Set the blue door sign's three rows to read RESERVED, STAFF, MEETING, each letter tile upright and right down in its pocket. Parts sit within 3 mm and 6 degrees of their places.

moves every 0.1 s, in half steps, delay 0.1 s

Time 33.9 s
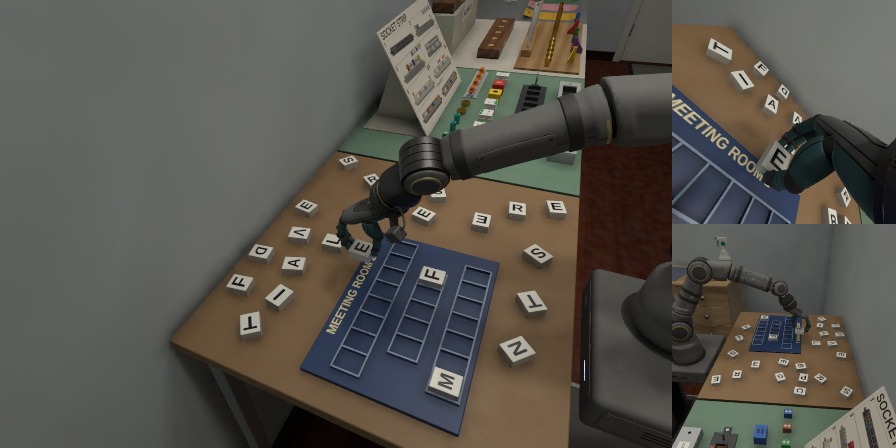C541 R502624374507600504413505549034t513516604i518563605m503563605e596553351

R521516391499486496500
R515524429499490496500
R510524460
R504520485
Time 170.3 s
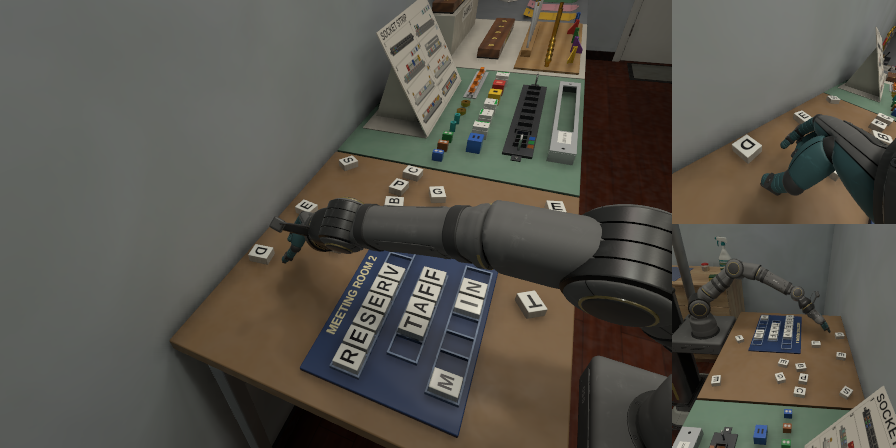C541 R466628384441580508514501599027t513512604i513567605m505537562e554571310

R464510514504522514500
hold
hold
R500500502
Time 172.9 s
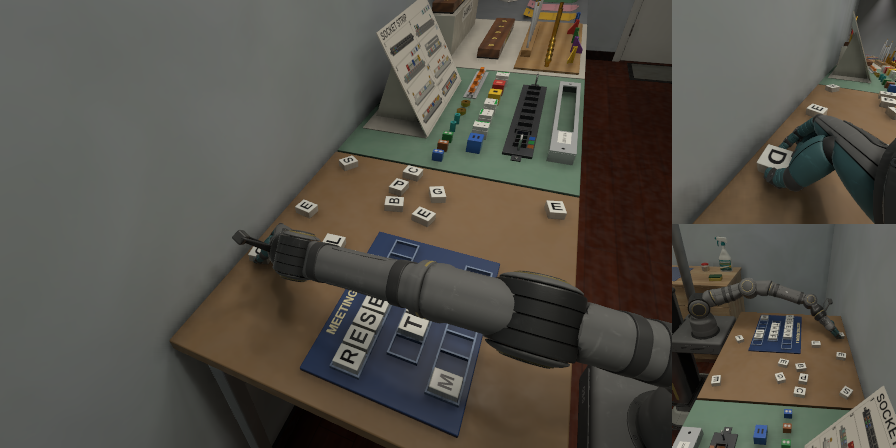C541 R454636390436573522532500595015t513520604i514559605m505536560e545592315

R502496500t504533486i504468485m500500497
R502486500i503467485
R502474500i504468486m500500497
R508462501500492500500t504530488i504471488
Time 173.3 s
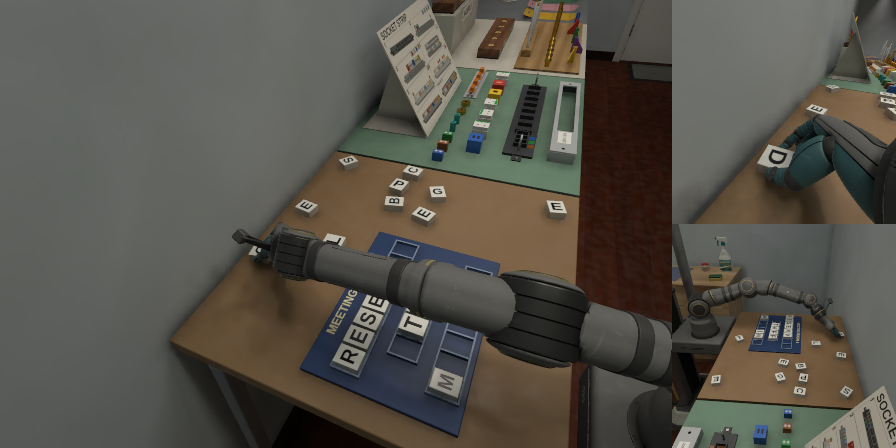C541 R454635390436573522532500595014t512521604i513559605m505536557e545592315

R520456499500480500500t504527490i504473490m500500497
R544460495500456500500t503525491i503475491
R565472488498436500500t503523493i504477493
R572484482498428500500t502521493i504479493m500501499
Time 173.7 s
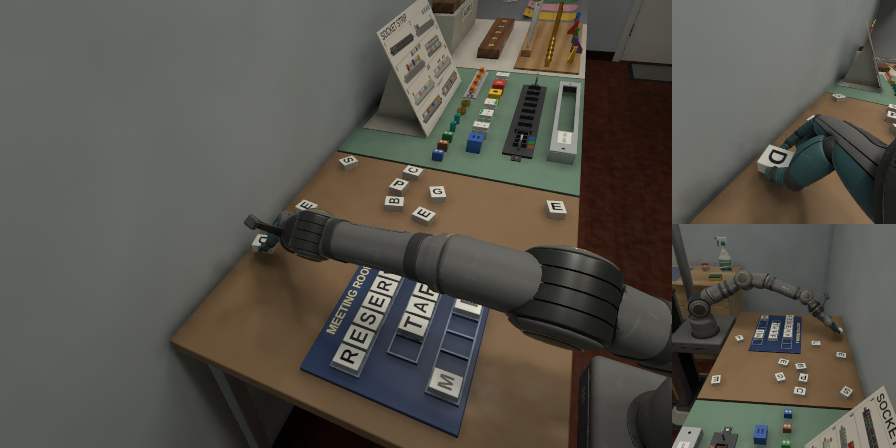C541 R458628389433573511516500599014t513521604i512559605m505537554e548582313

R568490481500434500500t502519494i504480494m500501499
R560494480500442500500i502481494
R560498482500446500500i502480493
R564504482500448500500t502521493i502478492
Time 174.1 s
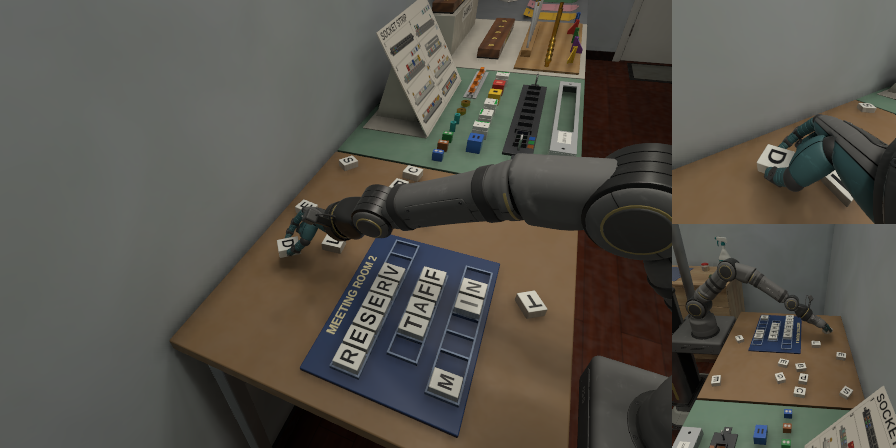C541 R470628385434574484477501597015t513521604i513559605m505537553e566563326

R568508481500448502500
R570510481498452502500t502523492i503477492e619524601
R567510485498460502500e608534582
R555510487498470502500e582532558
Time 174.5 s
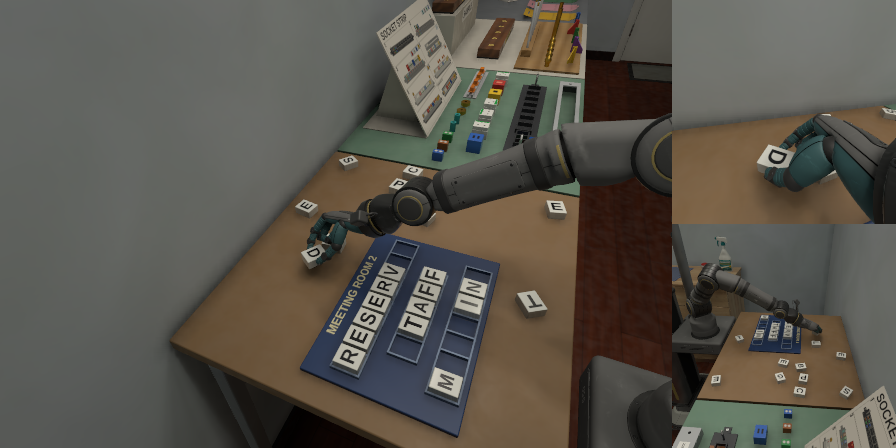C541 R482630380442574466449500586015t513520604i513559605m505537553e587563345

R538508494498480500500
R520510497
R508518501498496500500
R502526500
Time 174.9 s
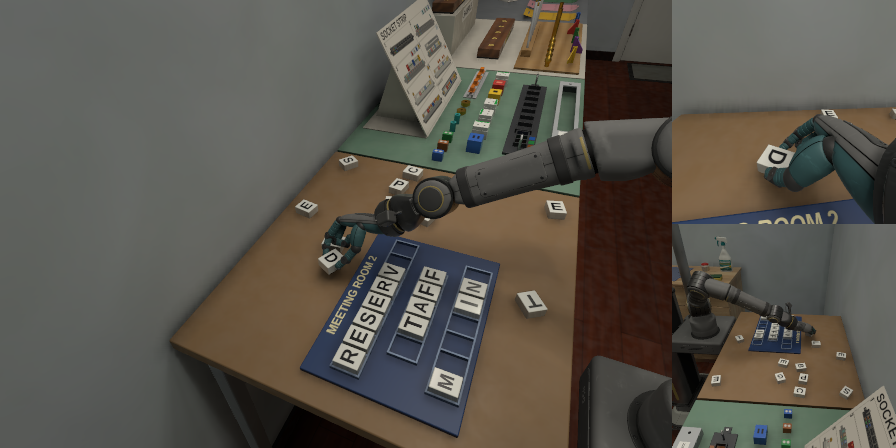C541 R489631378446573459440500580015t513520604i513559605m505537553e598567352

R500526502
R498520500
R500514500
Rt501512497i502488497
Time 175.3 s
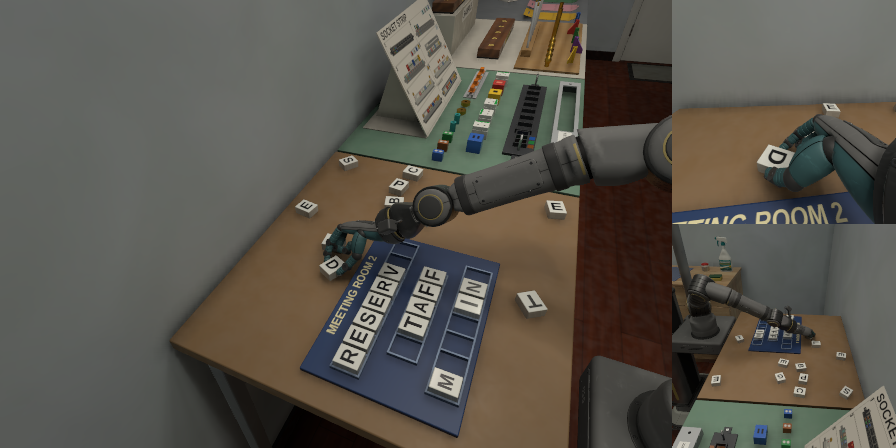C541 R489636378446573459439500579015t513520604i513559605m505537553e598569354

Rt500499500i500499500
R500500502i500501500
Rt500499500i500502500
Rt500499500i500502500
Rt500498500i500502500
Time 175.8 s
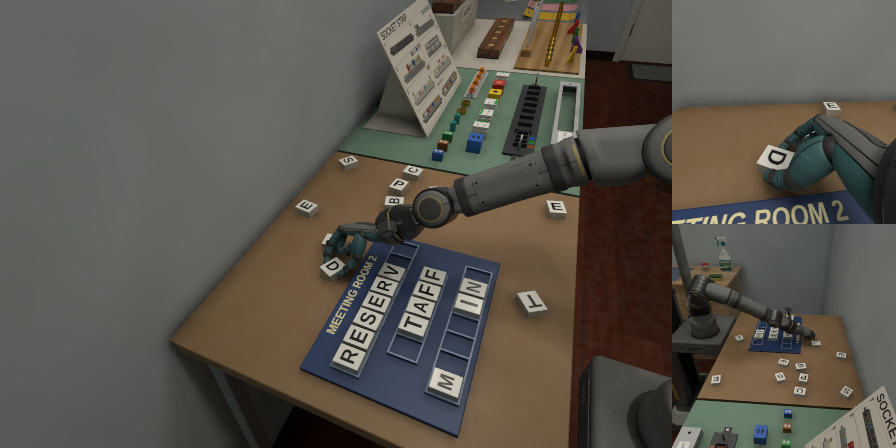C541 R489636378446573459439500579019t513518604i513561605m505537553e598570354

Rt500497500i500503500
Rt500496500i500502500m500500501
Rt500498500i500501500m500499505
R500498500m500499506
R500494500m500499506
R500484500m500500505
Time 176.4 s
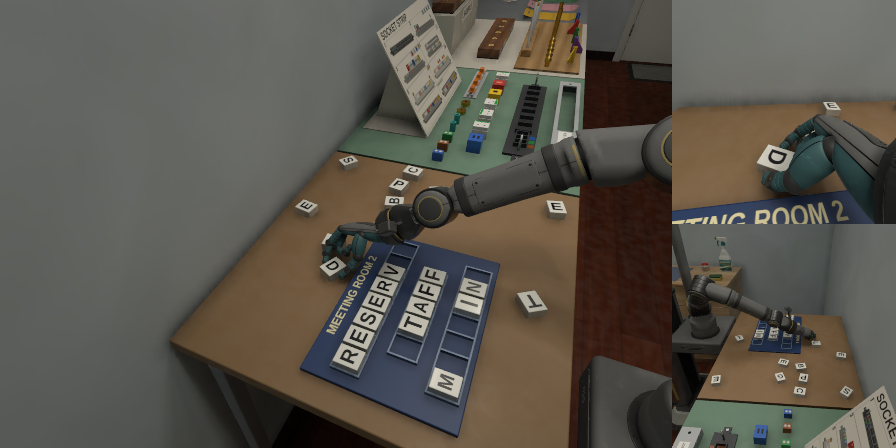C541 R489636378446573459439500580023t513514604i513564605m505536557e598570354

R500474500
R500464500
R500462500
R498466500
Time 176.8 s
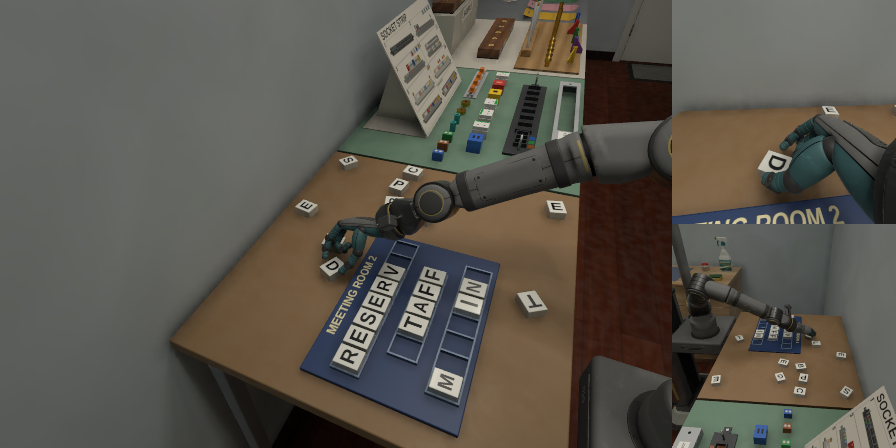C541 R489632378446573459439500580023t513514604i513564605m505536562e599568353

R498478500
R500488500
hold
hold
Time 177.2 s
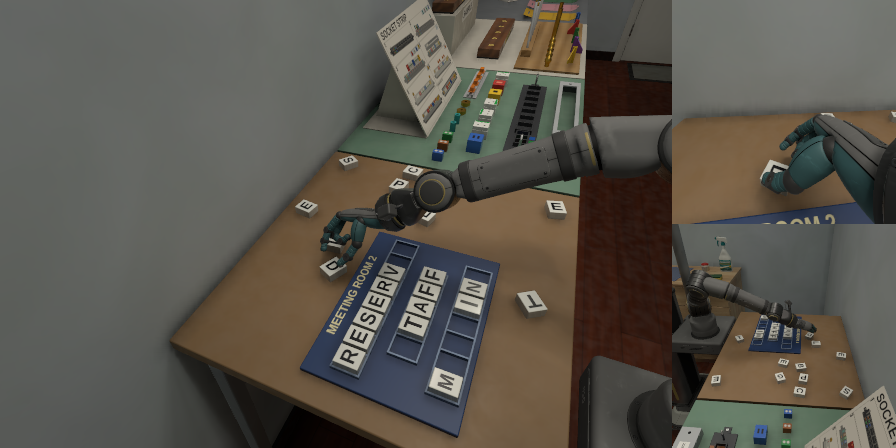C541 R489628378446573459439500580023t513514604i513564605m505536562e599566351

hold
hold
hold
R498500500
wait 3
Ri500501500
Rt500498501i500504501m500500504
Rt500490501i501512501m499501517
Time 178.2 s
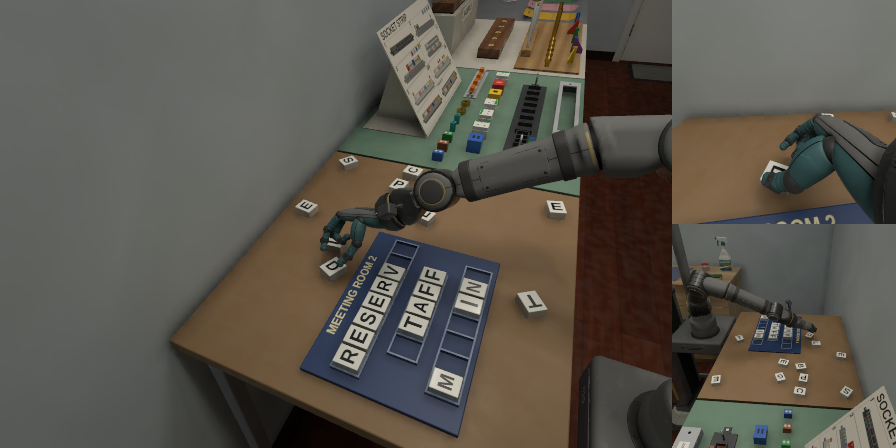C541 R489628378446573459439500580023t513514604i513564605m505536562e599566351

Rt500482500i503518500m498524537
Rt500479499i505518499m498546538
Rt500484498i504513498m499545524
Ri502508498m500530507
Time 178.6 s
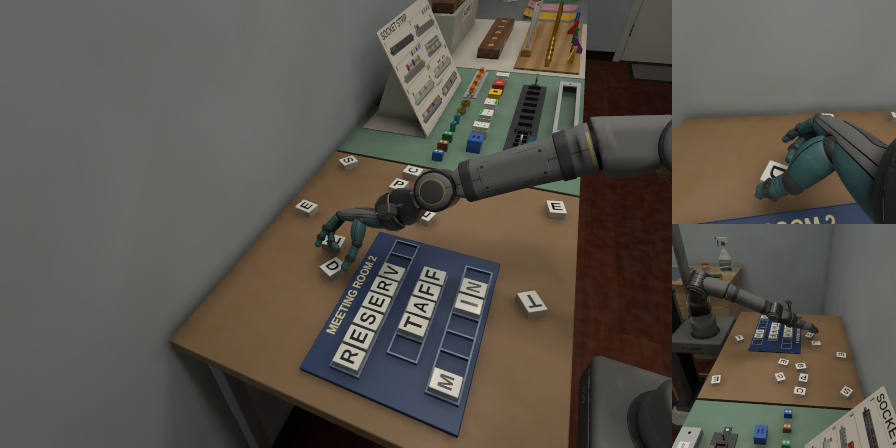C541 R489628378446573459439500580057t513499605i516582606m504555598e599566351

Rm500516500
hold
hold
hold
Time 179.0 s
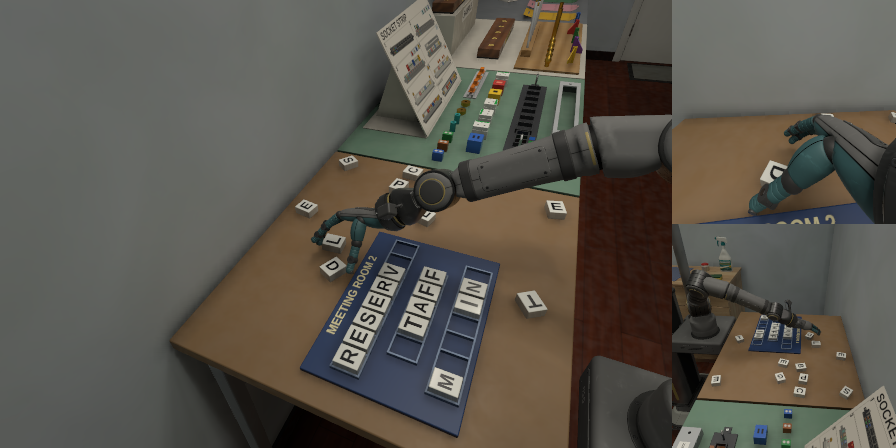C541 R489628378446573459439500580081t513490603i518589604m503588605e599566351

R498502500503500495500
R496502499510500486500t500507501i500493501m500497500
R491504495524500470500t500513501i500487501m500492500
R489502494535500454500t500515501i500485501m500488500
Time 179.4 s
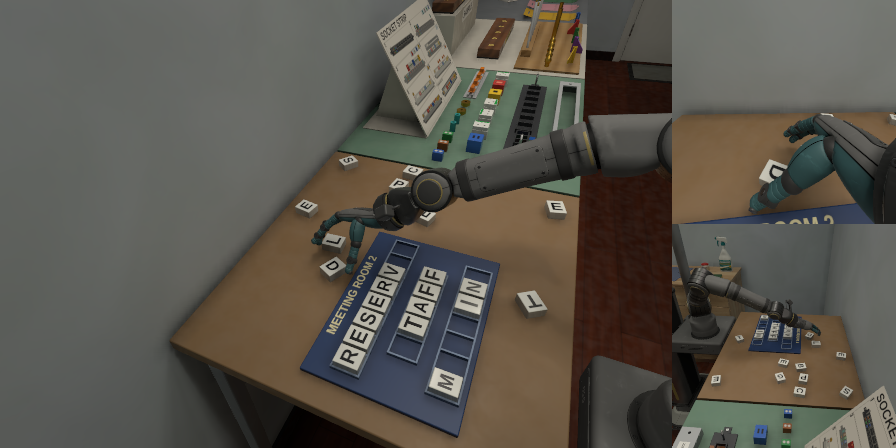C541 R488628378449577461439500579080t513493604i517585605m503588605e597565350

R489500492545498442500t500512500i500487500m500488500
R491496493549500438500t500510500i500494500m500488500
R495496495545500442500t500506500i500495500m500489500
R497498496539502451500t500504500i500496500m500495500
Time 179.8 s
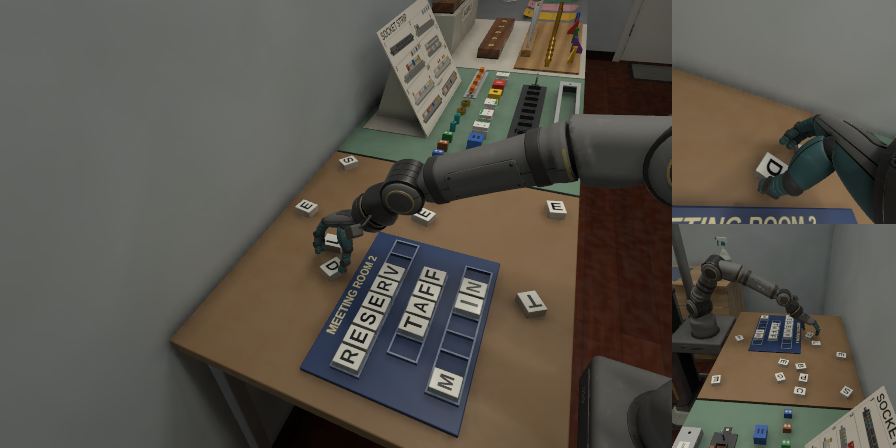C541 R488630378480597484438500579051t513508605i517571605m503573605e582557334

R500500498527502465500i500499500m500501500
R500502500517500479500t500508500i500496500m500499500
R500500500t500501500i500499500m500498500
Rt500504500i500496500
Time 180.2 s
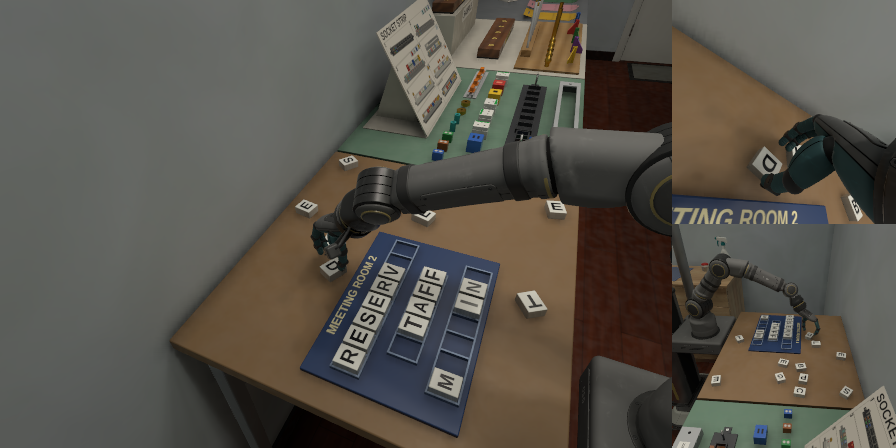C541 R488630378500600500439500579042t513514605i517567605m503570605e574558327

Rt500497500i501500500
Ri500501500m500499500
hold
R500502500i500501500e503500508
R500512502
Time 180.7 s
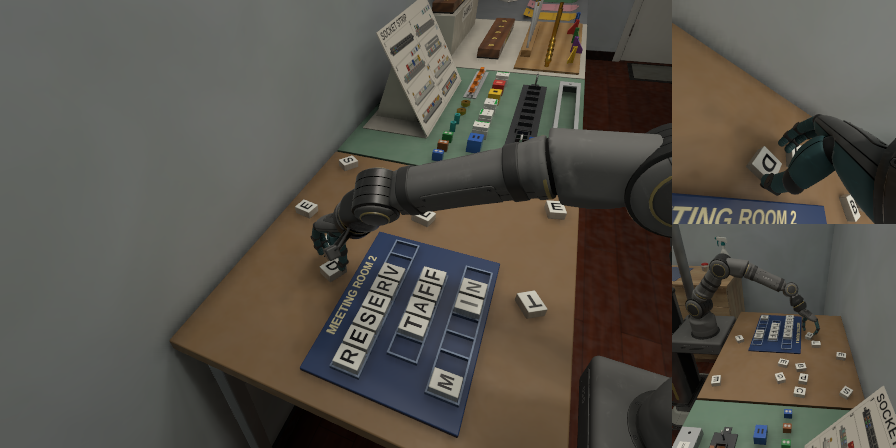C541 R488630378500600500439500579043t513512605i518567605m503567605e574558327

R503524504
R503530504
R502528502t500503500i500497500m500497500
R500518502t500509500i500492500m500491500
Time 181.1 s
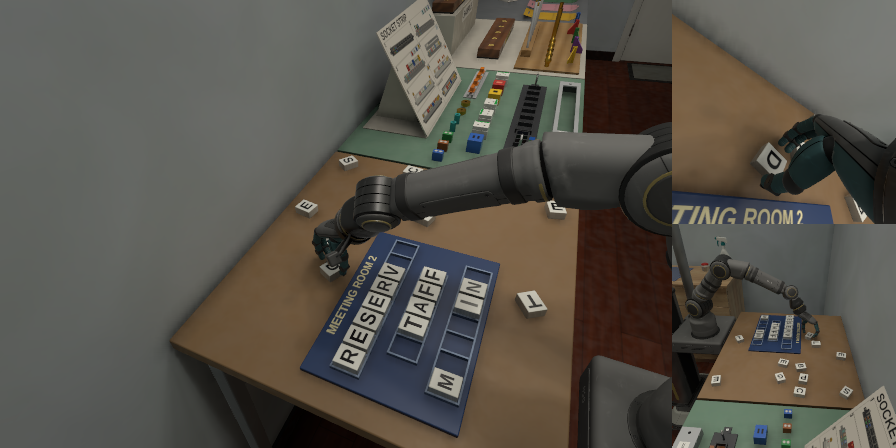C541 R488634378500600500439500579043t513512605i518567605m503567605e574559328

R500510502t500506500i500493500m500493500
Rt501510498i500494499m500497499
Rt500499500i500499500m500498500
Rt500502500i500498500
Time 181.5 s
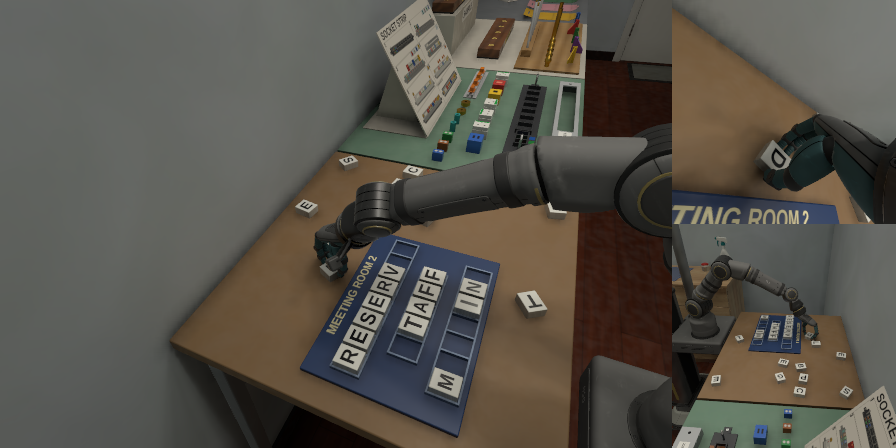C541 R488636378500600500439500579029t513519604i518561605m503561605e573559329

Rt501516496i499489497m500493498
Rt503530489i499481494m500490496
Rt504534486i499478493m500488496
Rt503533486i500479493
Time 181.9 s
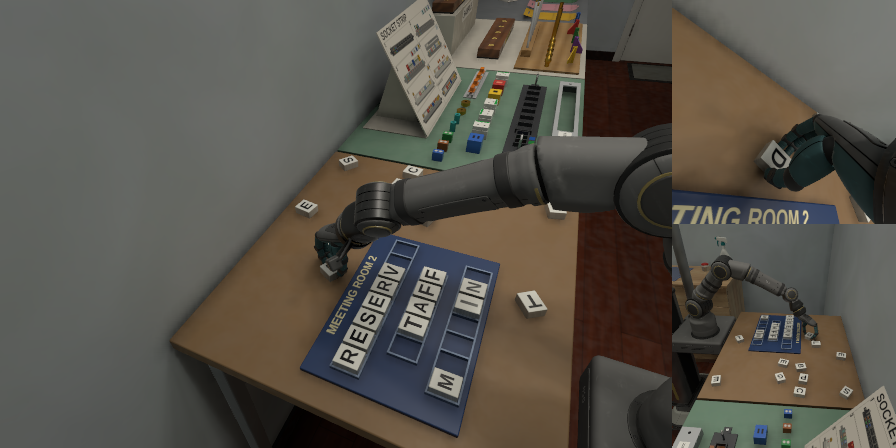C541 R488636378500600500439500579026t513520604i517559605m503559605e573559329

R500496500t503533486i500477492m501487496
R500486500
R500474500t503530488i499479493m501488496
R504462501500494500500t502528489i499481494m500489496
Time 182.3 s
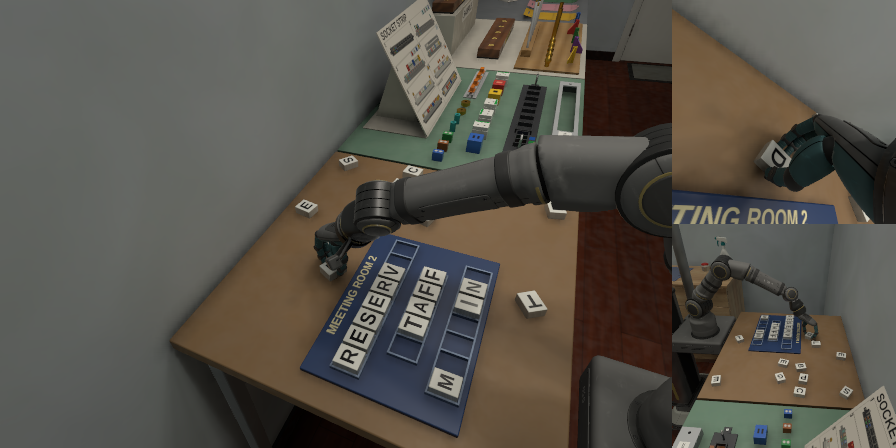C541 R488634378500600500439500579026t513520604i518559605m504559605e573559329

R511456504500482500500t502526491i499483495m500490497
R524458508500458498500t502524492i499484495m500491497
R538464512499436496500t502522493i499485496
R549478514499416494500t502521493
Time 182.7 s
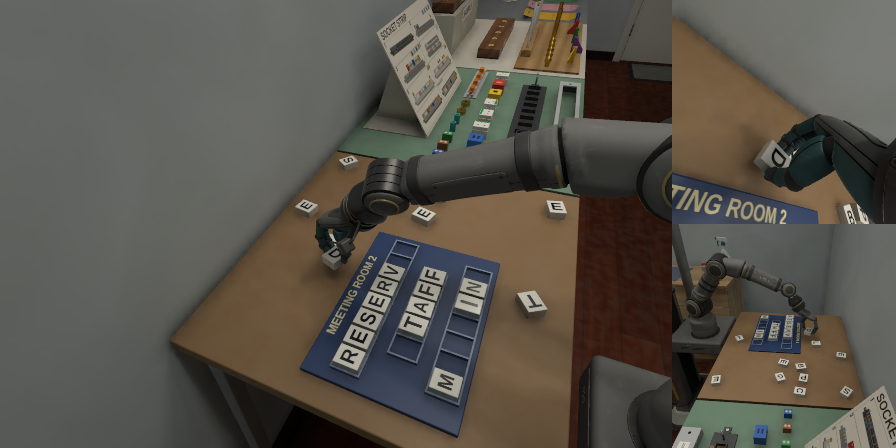C541 R491627379501600500427501569026t513520604i518559605m503559605e578557329

R553486516499406494500t502521494i499486496m500492497
R553494516501402496500t502520494
R553496518502402498500t502521493e566544585
R555498516502402498500t502523493i500485496e555556580
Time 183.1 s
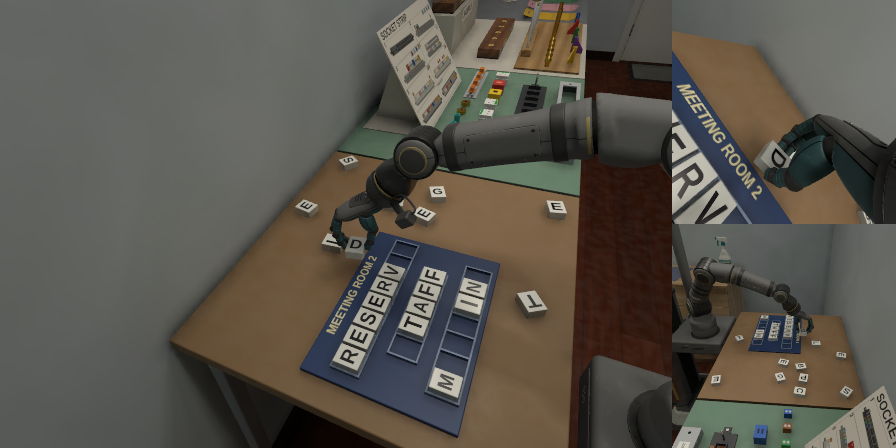C541 R500625381504600502402504519026t513520604i517559605m503559605e590558340

R557498517501402496500t502525492i500484495m501491497
R557500515503400495500t502527490i500482494
R557500515504402497500m501490497
R557502515504402497500
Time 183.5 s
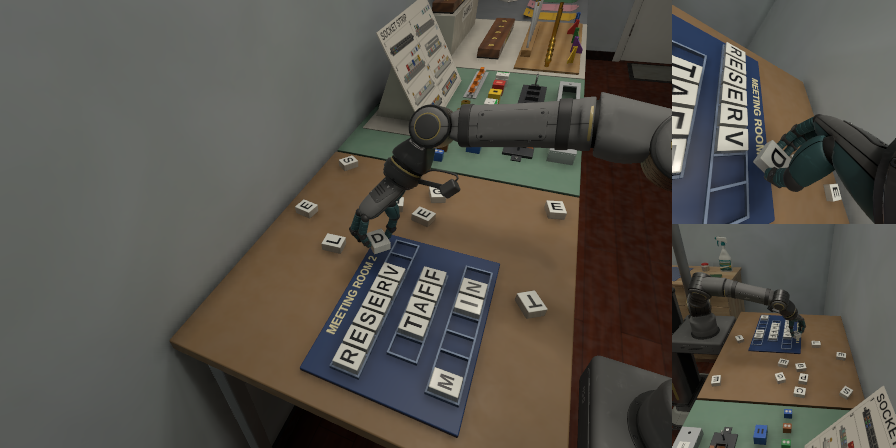C541 R510625384503600507409506460026t513520604i518558605m504559605e598568353

R555502514504406497500
R549510513504416497500
R540518510502430498500t503526491i498483495
R528524508502452498500t503525492i498484495
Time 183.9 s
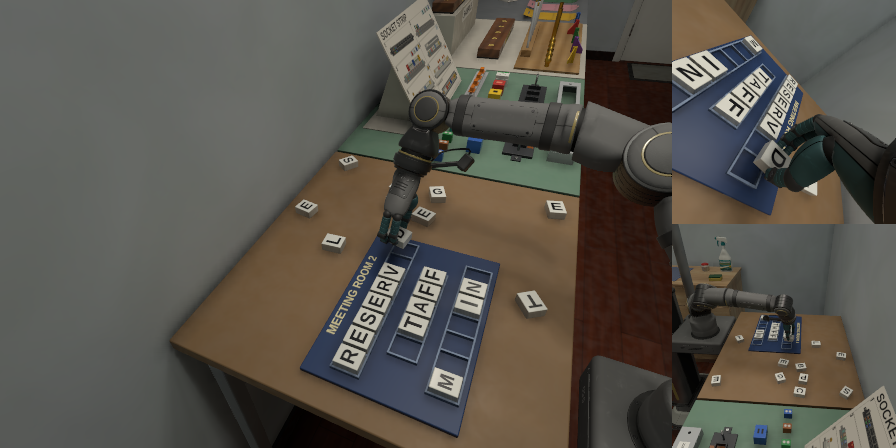C541 R520625387499599511443508418026t512520604i519558605m504559605e596576359

R515524504502472500500
R506520501t503524492m500491496
R502516500500496498500t502523493i500485496m500491497
hold
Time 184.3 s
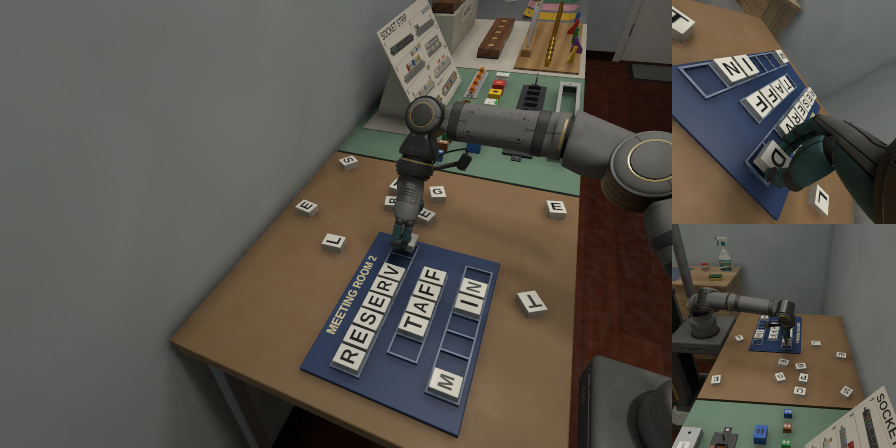C541 R522629388497599511458509410026t513520604i517559605m504559605e594580360

hold
hold
hold
R500506500500502502500
R500512498500504502500
